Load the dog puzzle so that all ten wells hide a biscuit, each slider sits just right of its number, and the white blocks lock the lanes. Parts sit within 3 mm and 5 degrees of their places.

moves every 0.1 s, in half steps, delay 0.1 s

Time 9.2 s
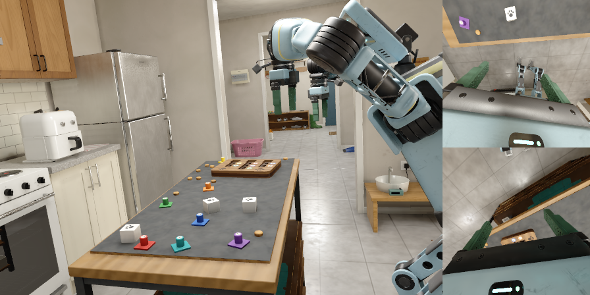C510 R602538589500600500445500417110e659497639 L553520513500600500555500583110e568480439

hold
B501499503
B503497510
B506494520
B509490530
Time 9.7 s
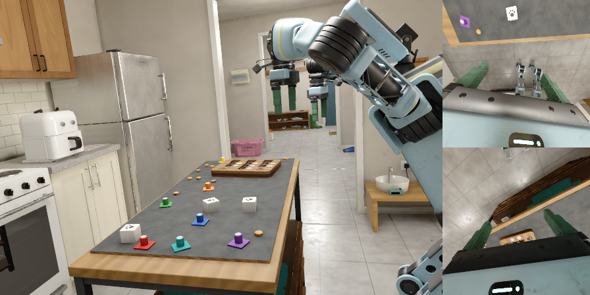C510 R601537589500600500446500416110e658497639 L553520512500600500553500585110e568480438

B512487539
B515485548
B518483556
B520481563
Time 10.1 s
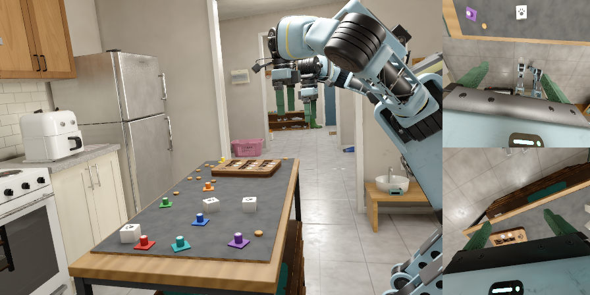C510 R592538587500600500456500410110e642497643 L552520506500600500544500590110e576480433

B521479569
B523478574
B525476578
B526476580
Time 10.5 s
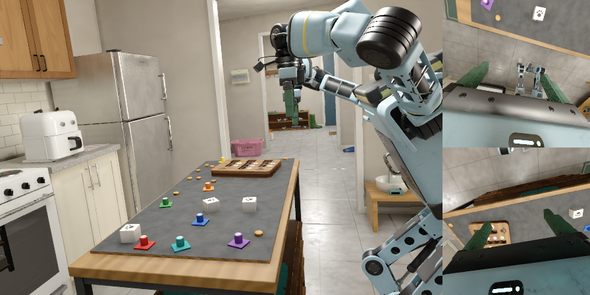C510 R572537579500600500478500403110e612497646 L553520491500600500522500597110e590480426

B526476581
B525476580
B525476579
B524477577
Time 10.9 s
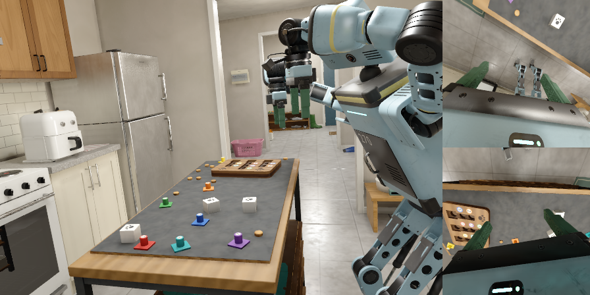C510 R554538567500600500502500400110e577497641 L557520476500600500498500600110e609480423

B523478573
B521479568
B519481562
B517483555
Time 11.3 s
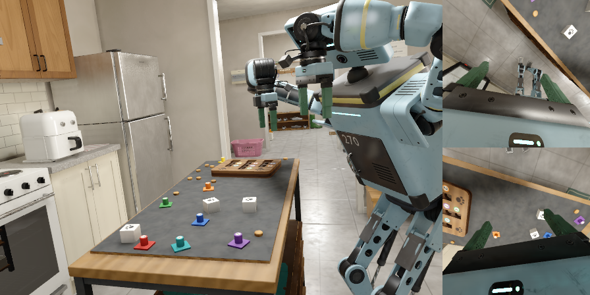C510 R542538552500600500523500403110e547497629 L563520465500600500477500597110e626480423

B515486546
B512489537
B508491528
B505494519
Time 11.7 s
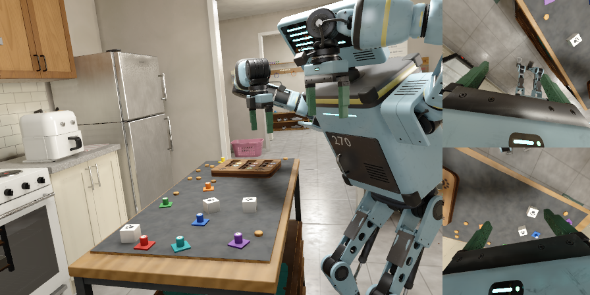C510 R536538543500600500535500406110e529497618 L568520459500600500465500594110e637480426

hold
hold
hold
hold
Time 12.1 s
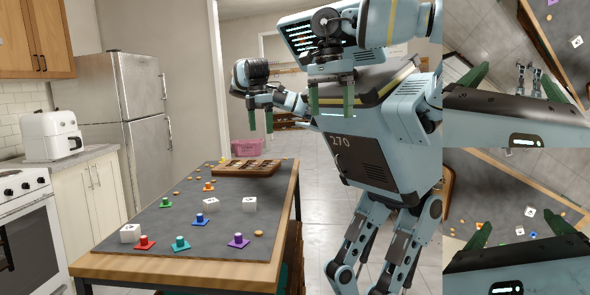C510 R535538540500600500538500407110e526497615 L570520457500600500462500593110e640480427

hold
R490510516500506500460
R479520530500512500460
R468530547500518500460
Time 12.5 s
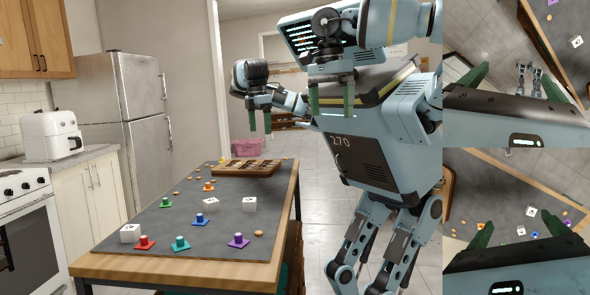C510 R533539542500600500535500406093e526498617 L570520457500600500462500593110e639480427

R459538561500520500460
R451546572500522500466
R446552579500524500500e512534582
R444554582500524500500e517532579
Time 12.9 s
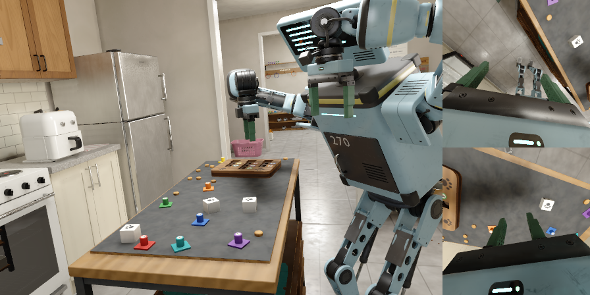C510 R524548556500600500520500402038e525504630 L570520457500600500462500593110e640480427

R444554582500524500500
R445554584500524500500
R445552584501522501500
R444554582501522501500
